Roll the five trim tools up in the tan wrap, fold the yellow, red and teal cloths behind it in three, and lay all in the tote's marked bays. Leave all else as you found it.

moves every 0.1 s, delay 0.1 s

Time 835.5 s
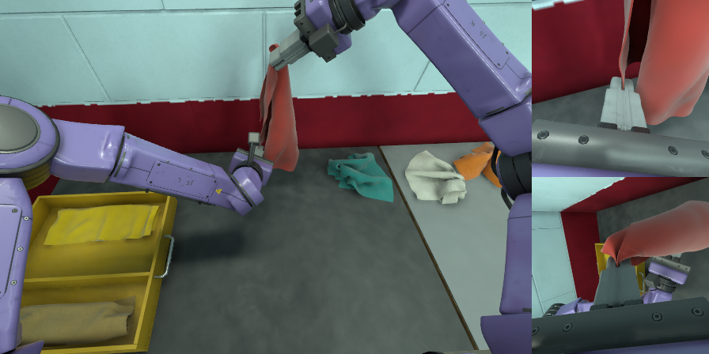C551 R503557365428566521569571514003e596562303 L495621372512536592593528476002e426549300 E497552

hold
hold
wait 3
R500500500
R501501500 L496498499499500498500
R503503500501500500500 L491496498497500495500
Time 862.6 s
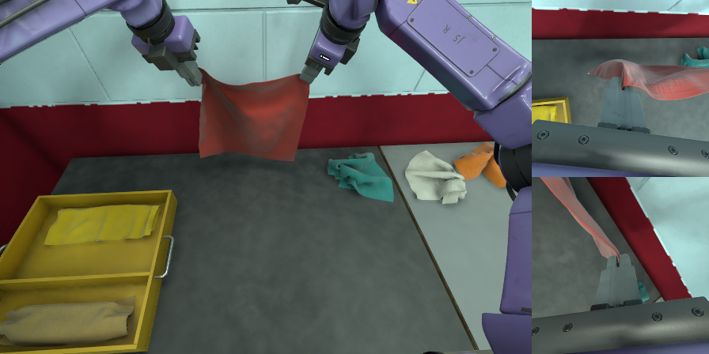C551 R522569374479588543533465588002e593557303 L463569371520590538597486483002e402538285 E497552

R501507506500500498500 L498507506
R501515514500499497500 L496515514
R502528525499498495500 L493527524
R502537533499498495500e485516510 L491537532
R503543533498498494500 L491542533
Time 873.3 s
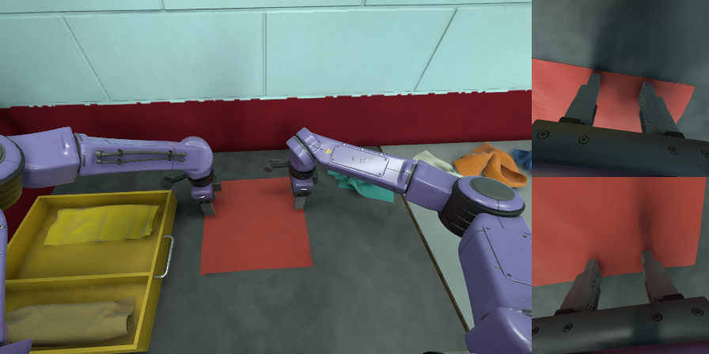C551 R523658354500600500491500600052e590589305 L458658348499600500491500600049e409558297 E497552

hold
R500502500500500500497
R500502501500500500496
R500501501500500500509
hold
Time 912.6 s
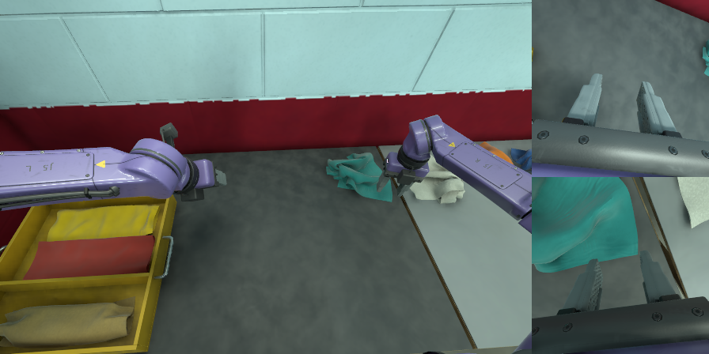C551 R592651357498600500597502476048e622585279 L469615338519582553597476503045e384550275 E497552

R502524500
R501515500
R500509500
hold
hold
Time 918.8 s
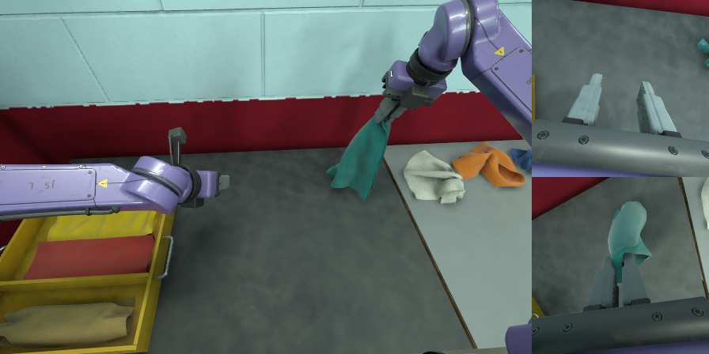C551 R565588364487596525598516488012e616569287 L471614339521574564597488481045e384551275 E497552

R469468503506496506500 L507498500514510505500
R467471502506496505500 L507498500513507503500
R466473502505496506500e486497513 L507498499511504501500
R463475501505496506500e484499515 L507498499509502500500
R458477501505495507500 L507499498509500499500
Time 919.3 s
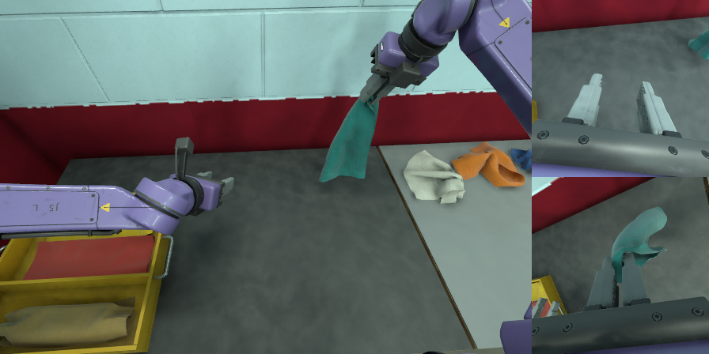C551 R553575366479592532597524494012e612565292 L473614339525563574595499468045e383555275 E497552

R454477501505495507500 L508499498509499498500
R449478500505494507500 L509499498509499497500
R447478500505494508500 L509498497508499497500
R446479500505494508500 L509498497508498497500
R446481500504495508500 L509498497507498497500
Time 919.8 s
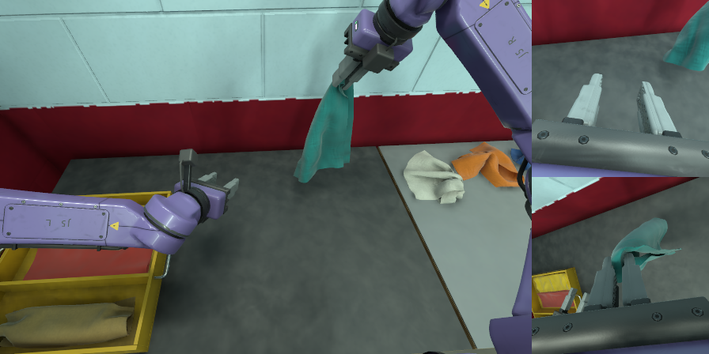C551 R535567366468588535594533503012e604565299 L477613338526553581595501468045e384557278 E497552

R448482500504495508500 L509498497507498497500
R451484499504495507500 L508499498507498497500
R457486500504495507500 L507499498506499498500
R463488499503496506500 L506499498505499498500
R472491500502497505500 L505499498504499499500
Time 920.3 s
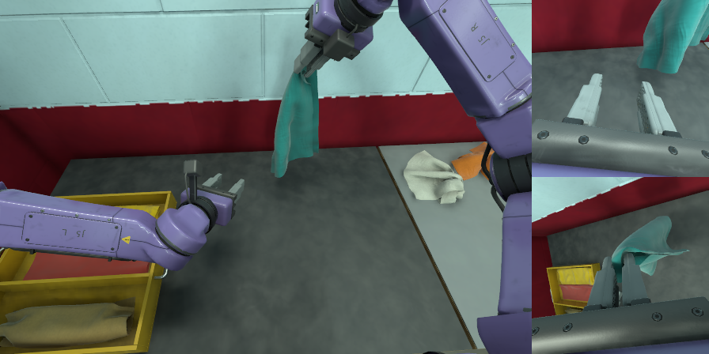C551 R515560366457582537590541511012e594564304 L480613337526544586596500471045e387560282 E497552

R480494500502498503500 L504499498
R489496500
hold
R498499499
hold
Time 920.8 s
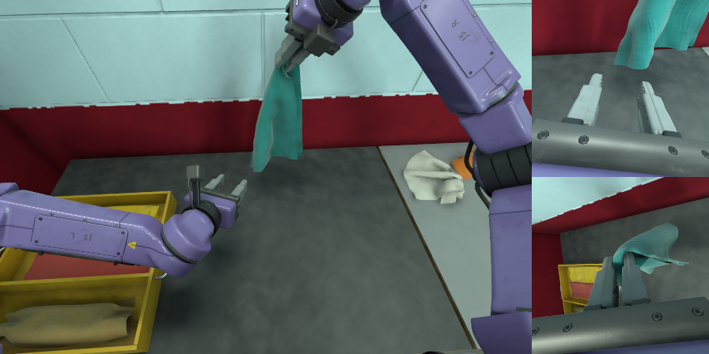C551 R507558366453580538588545515012e589564306 L481613337526541587596500472045e388561284 E497552

hold
R500500500
hold
hold
hold
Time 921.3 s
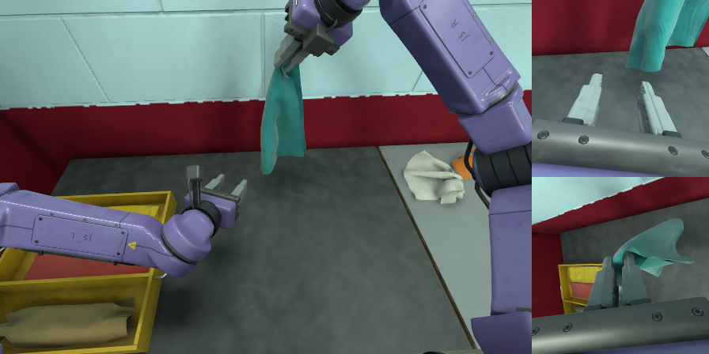C551 R507558366453580538588545515012e589564306 L481613337526541587596500472045e388561284 E497552

hold
hold
hold
hold
hold
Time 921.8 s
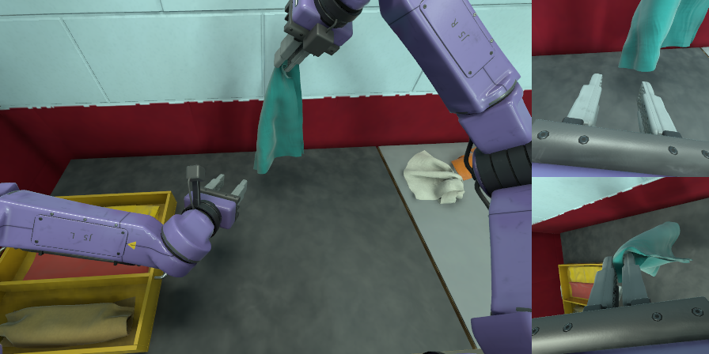C551 R507558366453580538588545515012e589564306 L481613337526541587596500472045e388561284 E497552

hold
hold
hold
hold
hold
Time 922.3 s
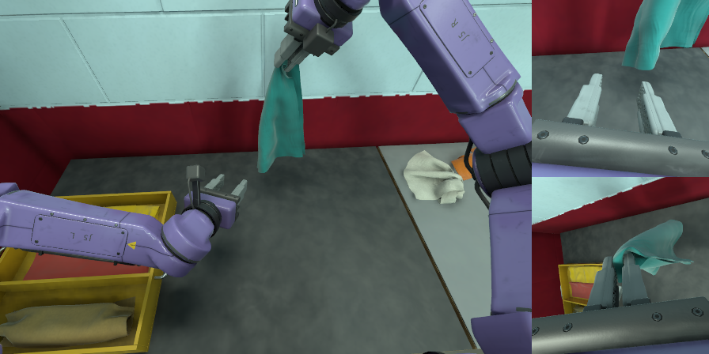C551 R507558366453580538588545515012e589564306 L481613337526541587596500472045e388561284 E497552

hold
hold
hold
hold
hold
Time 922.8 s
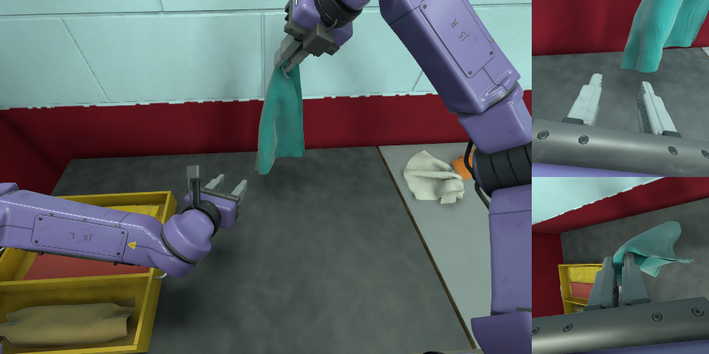C551 R507558366453580538588545515012e589564306 L481613337526541587596500472045e388561284 E497552

hold
hold
hold
hold
hold
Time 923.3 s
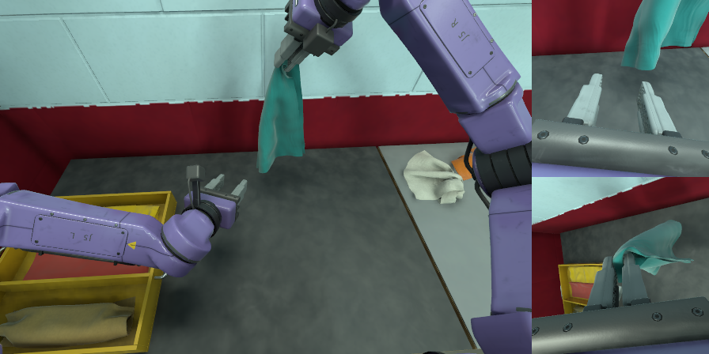C551 R507558366453580538588545515012e589564306 L481613337526541587596500472045e388561284 E497552

hold
hold
hold
hold
hold
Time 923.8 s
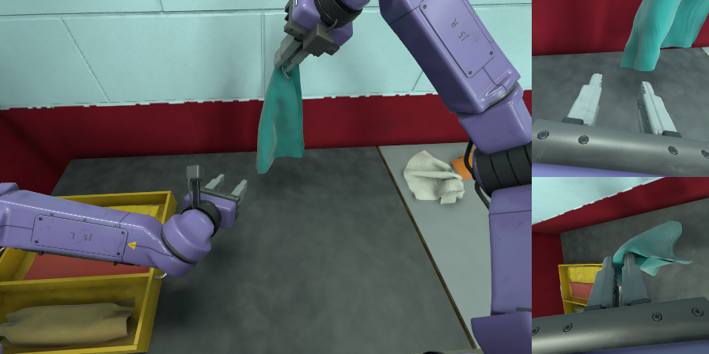C551 R507558366453580538588545515012e589564306 L481613337526541587596500472045e388561284 E497552

hold
hold
hold
hold
R500500500500501499500
R500500501500502497500
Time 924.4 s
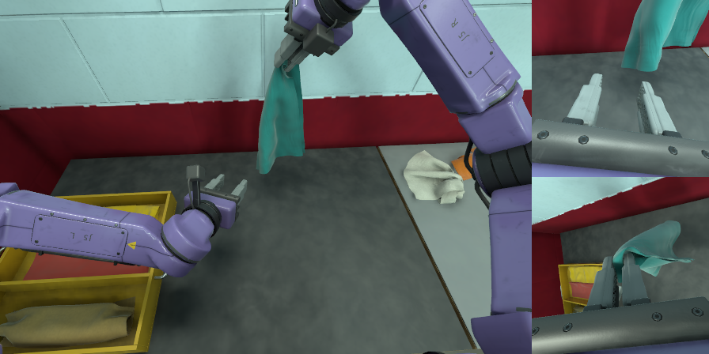C551 R507558366453580538588545515012e589564306 L481613337526541587596500472045e388561284 E497552

R501500501501505494500
R501500502501508491500
R501501502502511487500
R502501503502513485500
R502501503502515482500
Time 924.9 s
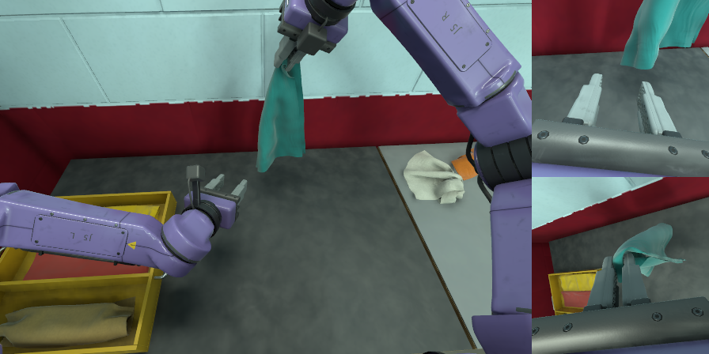C551 R507558366465583543593535508012e587560306 L481613337526541587596500472045e388561284 E497552

R503500503502517481500
R503499503503517480500
R503499503503517480500
R503499503503517481500
R503498502503516482500
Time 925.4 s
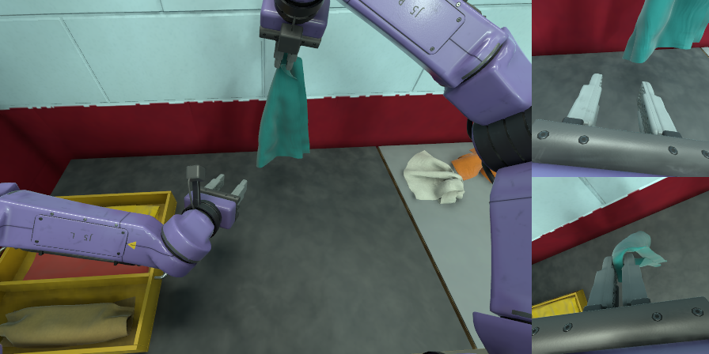C551 R508558367493587549599513490012e579548306 L481613337526541587596500472045e389561284 E497552

R503498501502514484500
R503498501502512486500
R502498500501509489500
R502498500501507492500
R501499500501504495500
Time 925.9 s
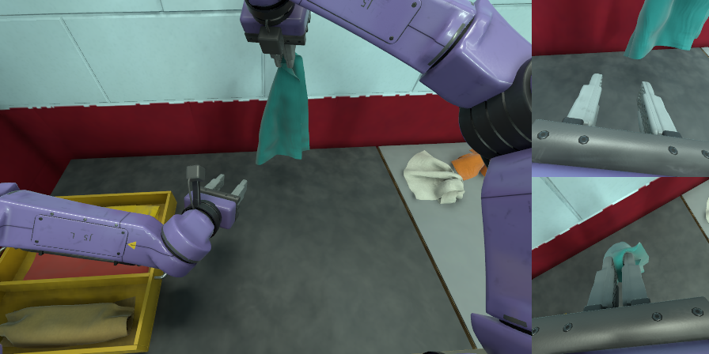C551 R509558368522584550595492471012e568539303 L481613337526541587596500472045e389561284 E497552

hold
hold
hold
hold
hold
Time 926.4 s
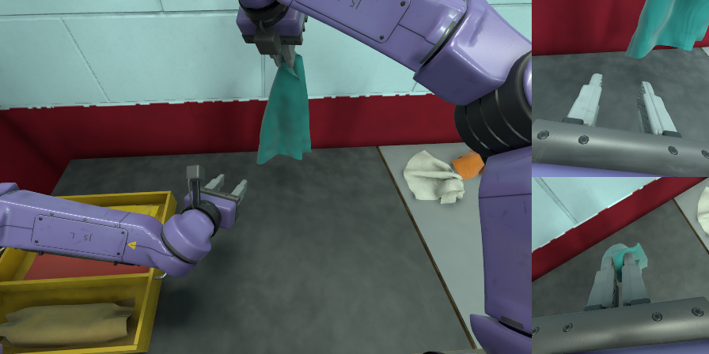C551 R510558368526582550594489468012e566537303 L481613337526541587596500472045e388561284 E497552

hold
hold
hold
hold
hold
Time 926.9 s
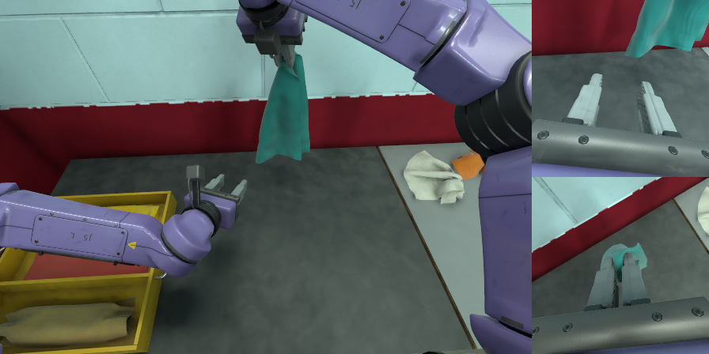C551 R510558368526582550594489468012e566537303 L481613337526541587596500472045e388561284 E497552

hold
hold
hold
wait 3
R500500500500501500500 L502500499
R501501499500503501500 L503501499
